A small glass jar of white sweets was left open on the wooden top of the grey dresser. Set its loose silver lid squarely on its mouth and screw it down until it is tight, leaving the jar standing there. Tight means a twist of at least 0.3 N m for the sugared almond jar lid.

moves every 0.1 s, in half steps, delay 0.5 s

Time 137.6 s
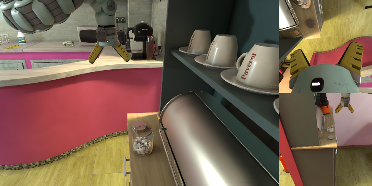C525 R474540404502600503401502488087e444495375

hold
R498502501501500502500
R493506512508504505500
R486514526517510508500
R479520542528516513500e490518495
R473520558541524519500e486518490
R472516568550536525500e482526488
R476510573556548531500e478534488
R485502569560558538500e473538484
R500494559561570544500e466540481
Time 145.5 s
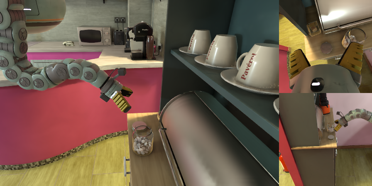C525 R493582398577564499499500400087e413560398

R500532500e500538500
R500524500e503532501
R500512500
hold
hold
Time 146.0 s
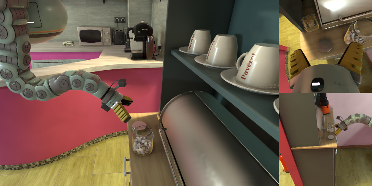C525 R493592398577564499499500400087e413570398

hold
hold
hold
hold
hold
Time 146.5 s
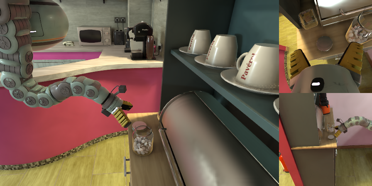C525 R493596398577564499499500400087e413574398

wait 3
R510504501500500500489
R521506503
R533510507
R539514508
R538522507
R527534504
R516536502
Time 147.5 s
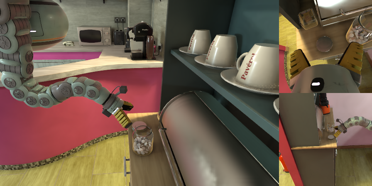C525 R496597399576565499499500400087e415575399

R506534501
R500526500
R498516501
R500508500
hold
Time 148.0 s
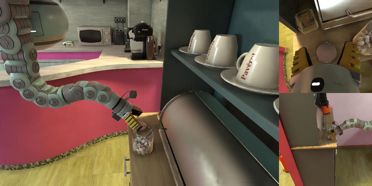C525 R503604400577564499499500400077e423576400

hold
R500498500500500500460
R500500500500500500460
R500500500500500500460
hold
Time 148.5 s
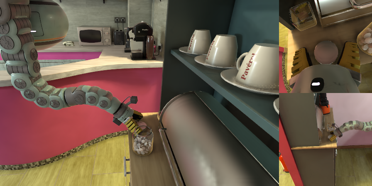C525 R503608400577564499499500400077e422577400

hold
R500500500500500500460
R500500500500500500460
R500500500500500500460
R500502500500500500490
R498502501500500500490
R497502499500500500490
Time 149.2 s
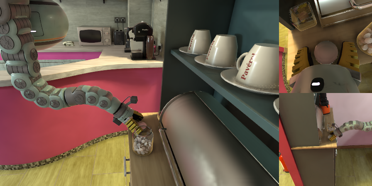C525 R503608400577564499499500400059e422577400

hold
R500502500
hold
hold
hold
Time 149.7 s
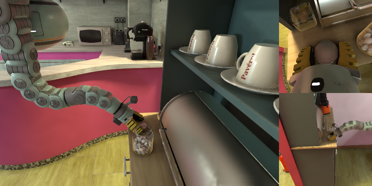C525 R503608400577564499499500400057e422577400

hold
R500490500
R499476498500498500500
R502450496500486500500
R503430491500474500500
R505416482500464500500
R504418473499458503500
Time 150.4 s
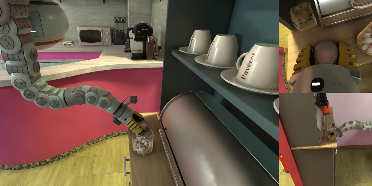C525 R503608400577564499499500400057e422577400

R507428455498454501500
R507442436500454500500
R506462420500454500500
R509476414500456500500
R508490421500462500500
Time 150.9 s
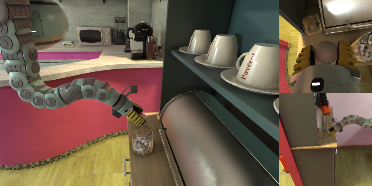C525 R503591397575564515519500402057e426570387

R507498436500470500500
R503502457500480500500
R501502476498486501500
R500504488
hold
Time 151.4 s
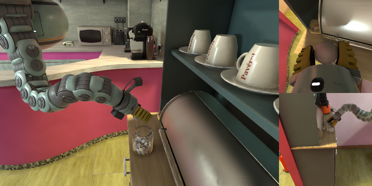C525 R505580376561565546560501420057e437560364

hold
hold
R502500499
hold
R503504498
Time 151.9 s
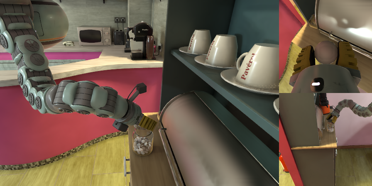C525 R506581370555565553569501427057e440556358

R503506498
R503508498
R502508499
R500510500
R498512501
R498512501
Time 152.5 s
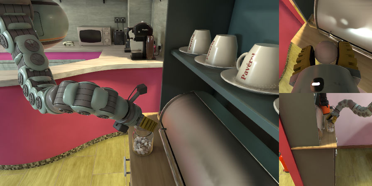C525 R506581369555565552568500427057e441556358

R500512500500500500500
R497516499
R496500500
hold
hold
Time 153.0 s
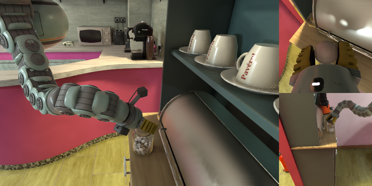C525 R507583369556564553568500427057e441557358

hold
hold
hold
R498508501
R497512502
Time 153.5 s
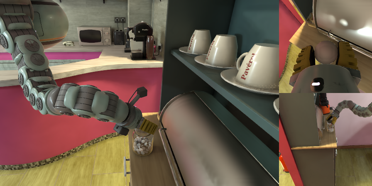C525 R506583369556565552568500427057e441557358

R494514502
hold
hold
hold
R496510500
R496506500
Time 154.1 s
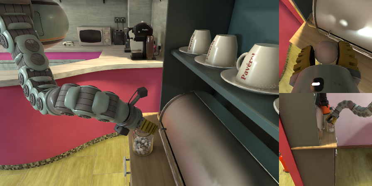C525 R506583369556564553568500427058e440558358

R498500501
hold
hold
R500504500
R500508500
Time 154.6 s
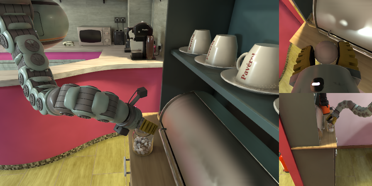C525 R506583369556564553568500427058e440558358

R498512501
R497516499
R498500501
hold
R499498503499500498490
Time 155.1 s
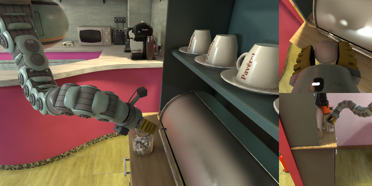C525 R506583369556564553568501427058e441557358

R500500500500500500490
R499500498500500500490
hold
R498502501
R497508502
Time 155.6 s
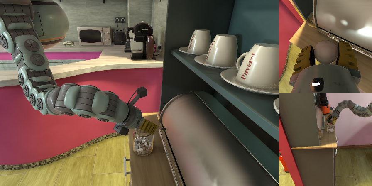C525 R506583370556565552568500427057e440558358

R497510502
R496510500
hold
hold
hold
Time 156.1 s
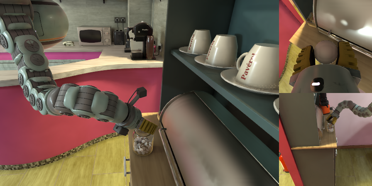C525 R506584370556564552568499427057e440558359

R498510501
R497518502
R495518503
hold
hold
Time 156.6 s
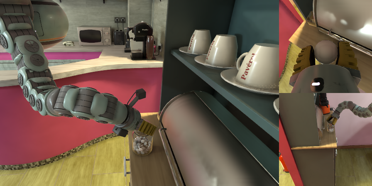C525 R505585370556565552568500427057e440558359

R495516503501508502500
R497518502501520502500
R497518502501538502500
R497518502501554502500
R495520503502562503500
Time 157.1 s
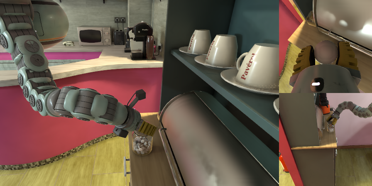C525 R506586370556564552568499427057e439559359

R495520503502564503500
R495518503502564503500
R496518505502564503500
R495518503501564502500
R497518502503564501500
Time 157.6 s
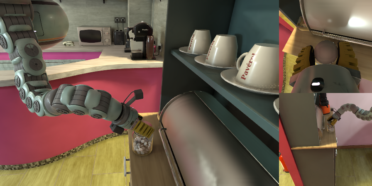C525 R506586369573564523531499405057e431565368

R496518500503564501500
R494518502502564503500
R494518502502566503500
R494518502504566502500
R492518503504564502500
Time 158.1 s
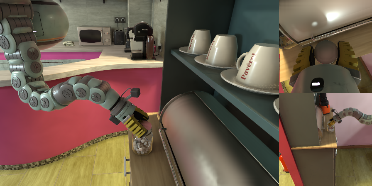C525 R506586370575563479473499404057e429569384

R493518504503564501500
R493518504501564502500
R493516504503560501500
R492516505503546501500
R493514504501528502519
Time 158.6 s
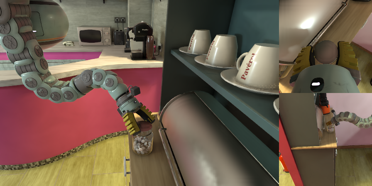C525 R506586369550564441423500436057e440567402

R495510503501514502500
R497506502
R498502501
R500496500
R503478498
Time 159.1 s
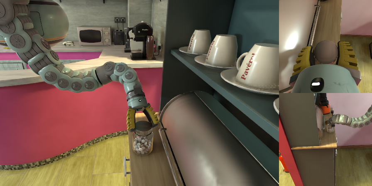C525 R506586369522563426404500471057e454560410

R502466499502498499500
R500474500500488500500
R500492500497474499460
R500504500497454499460
R501500497496440498460e435534458
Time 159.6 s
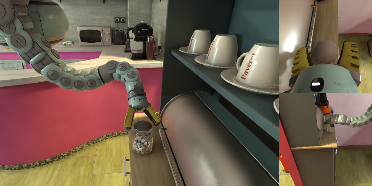C525 R506585369521564426404500473077e455559410

R501500497496432498500
R500500500496430498464
R500500500497430495500
R502498499497430495500
R502498499497432495500
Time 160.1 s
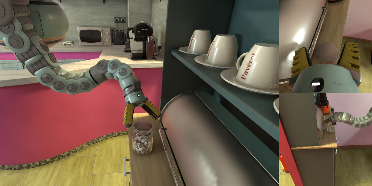C525 R506581369548563438421500439068e445563405

R502500499500432496500
R500500500501432494500
R498502501501432494500
R498504501501432494500
R499502498501430494500
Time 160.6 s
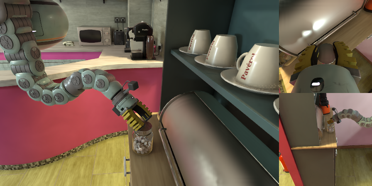C525 R506581369576560474468499405037e430568390

R498500497502430496500
R499496498502430496500
R499496503502444496500
R499498503502464496500
R497510502500482500500
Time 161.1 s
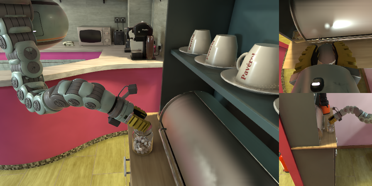C525 R506582370579556525530500405037e428566370

R498516501
R495522503
R492528503
R491530504
R491530504498500504497
